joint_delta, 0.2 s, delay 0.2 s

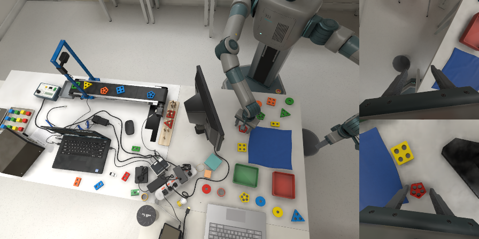R joints 96 -14 -121 57 -66 67 -115, 643 167 15, -1 -1 -100, -1 -100 1, 73. L joints 94 80 -93 101 -89 91 -98, 508 570 119, 0 0 -100, 88 -48 0, 80. Torso joints 593. Base. Camera 1202 253 1265, -27 -32 -91, -62 78 -9

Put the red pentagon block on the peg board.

R486502512495479505503460 L497500498499499496499500 T503 B500500500
